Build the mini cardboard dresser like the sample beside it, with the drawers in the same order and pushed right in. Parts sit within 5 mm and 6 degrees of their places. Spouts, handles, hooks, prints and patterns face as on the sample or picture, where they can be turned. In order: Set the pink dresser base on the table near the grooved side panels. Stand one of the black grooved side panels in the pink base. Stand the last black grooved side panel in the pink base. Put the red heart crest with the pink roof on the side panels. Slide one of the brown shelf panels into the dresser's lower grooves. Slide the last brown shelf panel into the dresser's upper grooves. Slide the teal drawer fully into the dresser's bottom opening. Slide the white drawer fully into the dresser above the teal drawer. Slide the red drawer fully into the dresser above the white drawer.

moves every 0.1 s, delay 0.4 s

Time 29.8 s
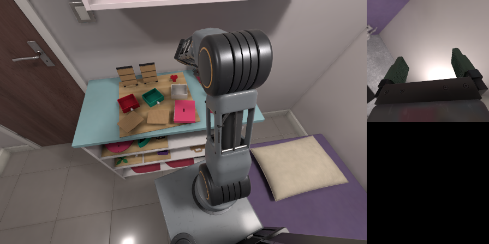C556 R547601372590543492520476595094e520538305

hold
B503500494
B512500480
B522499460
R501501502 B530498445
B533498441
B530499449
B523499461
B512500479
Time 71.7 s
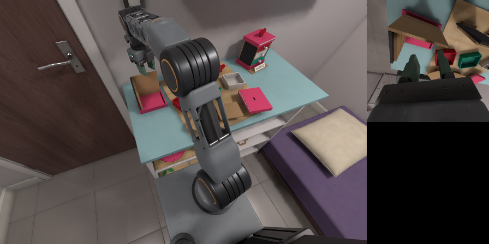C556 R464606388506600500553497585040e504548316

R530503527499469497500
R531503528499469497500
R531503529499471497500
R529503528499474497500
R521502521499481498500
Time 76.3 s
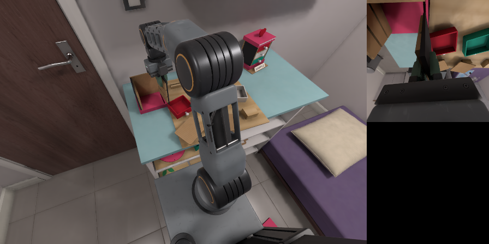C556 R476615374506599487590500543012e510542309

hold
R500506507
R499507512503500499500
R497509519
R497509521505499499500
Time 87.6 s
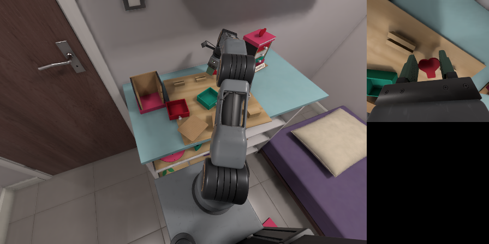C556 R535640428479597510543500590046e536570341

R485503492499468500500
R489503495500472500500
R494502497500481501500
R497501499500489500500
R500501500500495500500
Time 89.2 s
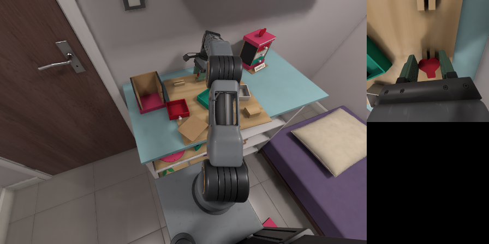C556 R520644420477597490460500591046e530573343

hold
hold
hold
R500497500
R500495500500500498500
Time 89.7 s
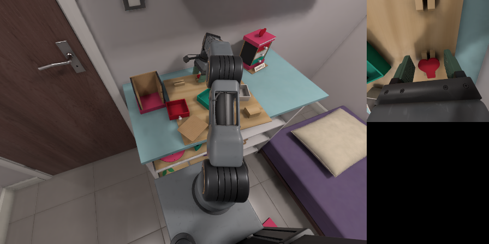C556 R520644420477597491460499592064e530573343

R501495500502500494500
R501498501505500490500
R502500501506500486500
R503501501507500483500
R503501501507500482500
R502501501508500483500
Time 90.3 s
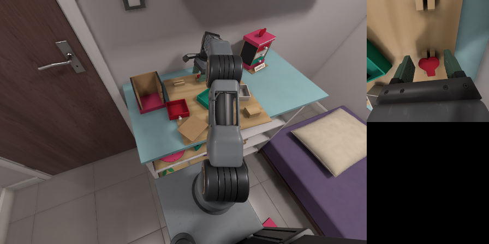C556 R520643420483598493460499592064e528570342

R502501502508500483500
R503501501507499482500
R503500501507500482500
R502500501508500483500
R502500501508500483500
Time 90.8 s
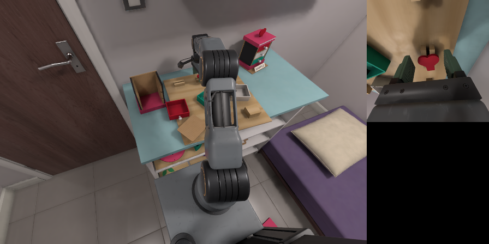C556 R522644421515598508460499592064e522565338

R502500501507500483500
R502499502507500482500
R502499501508500482500
R502499500508500483500
R502499501507499483500
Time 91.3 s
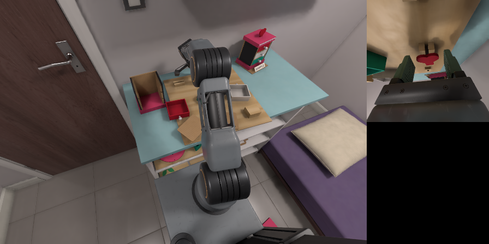C556 R523644421542588520459499591064e516564336

R501499501507499483500
R501499501507500484500
R500499500505500488500
R500499500503500493500
hold
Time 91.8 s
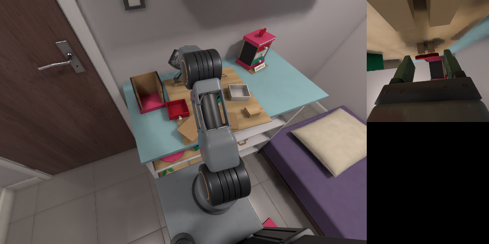C556 R524643422567568531458500591064e510566337

hold
hold
R501501501
R502502501
R504504501
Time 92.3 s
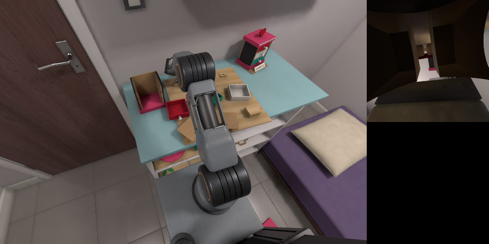C556 R524643422576555535458500591064e508568337

R506506501
R505505501
R503503501500500499500
hold
hold
hold
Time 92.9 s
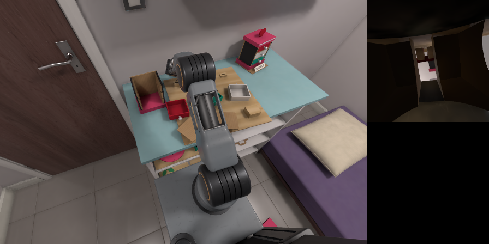C556 R526645422576555535458500591064e509569338

R500500500500500500478
hold
hold
hold
hold
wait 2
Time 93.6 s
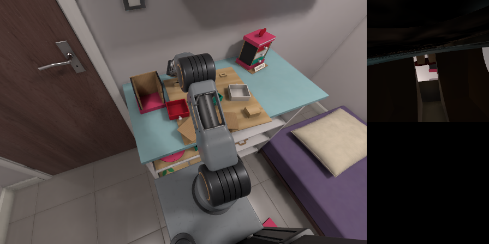C556 R526645423576554535458500591060e509570338

hold
R500498500500500500495
R500494500
R505486498501501501500
R512476494503503501500
R524471489505506501500
R537474485507508501500
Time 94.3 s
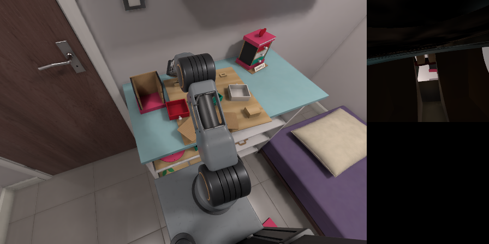C556 R526645423576554535458500591046e509569338

R546481481509510502500
R549485479510511502500
R549487479511512502500
R550488479511512502500
R550489479510511503500
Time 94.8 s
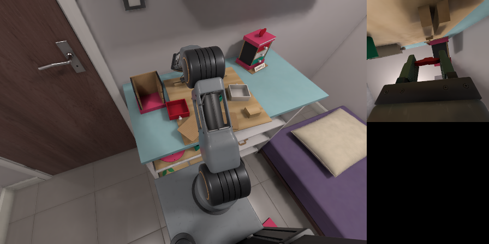C556 R541632417579553532469490594046e516558332

R550489478510511503500
R549488479510512502500
R549488479510512502500
R549489479510511502500
R550489478510511502500
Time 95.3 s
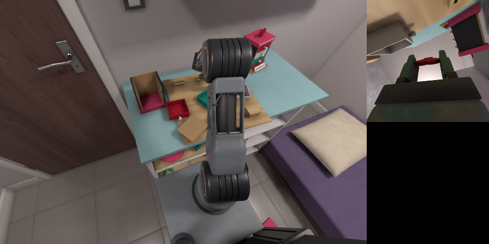C556 R568626405582551525490470595046e527550325

R549489478510511502500
R549488479510512502500
R549488479510512502500
R549489478510511502500
R549489478511511502500
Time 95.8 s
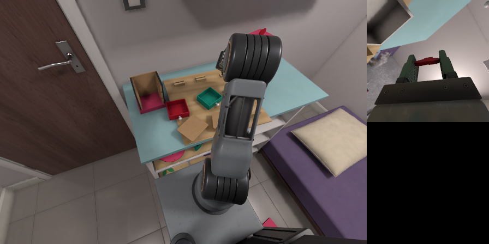C556 R591621395584551518509455589046e537546318

R548488479510511502500
R547489479510511502500
R545489480509511502500
R536491484508509502500
R523495490505505501500
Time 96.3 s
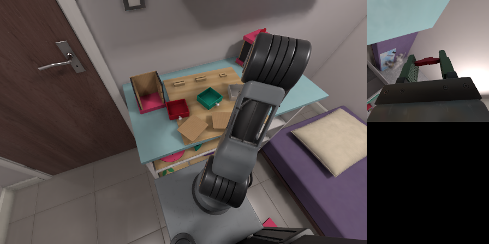C556 R617615384585552510528440575046e547544313

R511498495502502500500
hold
hold
hold
B497500500
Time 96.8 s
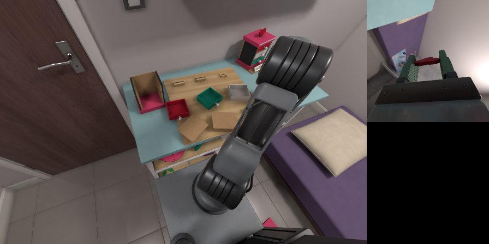C556 R636611376584554504541432561046e552545311

B490500500
B479500500
B467500500
B457500500
B449500500
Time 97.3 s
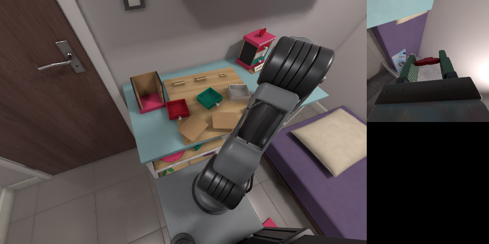C556 R636611376584554504541432561046e553545311

B442500499
B436500499
B432500500
B431500500
B432500500
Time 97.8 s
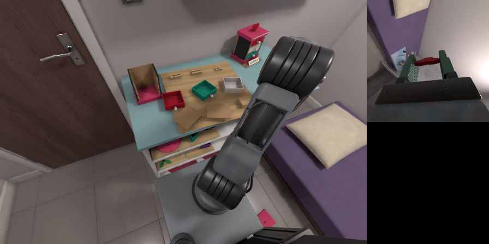C556 R636610376584554504541432561046e553545311

R500500500 B435500500
B439500500
B446500500
B455500499
B464500500
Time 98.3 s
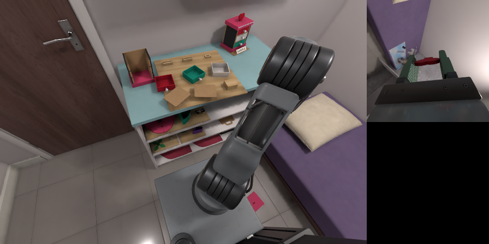C556 R636610376584554504541432561046e554545308

B475500500
B486500500
hold
hold
hold
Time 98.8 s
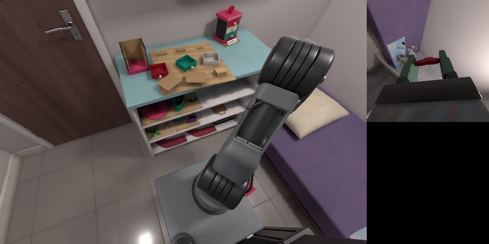C556 R636610376584554504541432561046e553545310

hold
hold
R500502500
R500505500e500505500
R500509500e500509500
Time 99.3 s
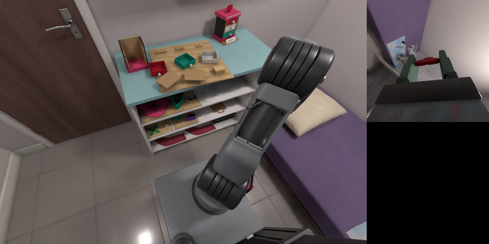C556 R636610376584554504541432561046e552545311

R500512500e500513499
R500514500e500516499
R500518500e500519500
R500521500e500521500
R500525500e501522501
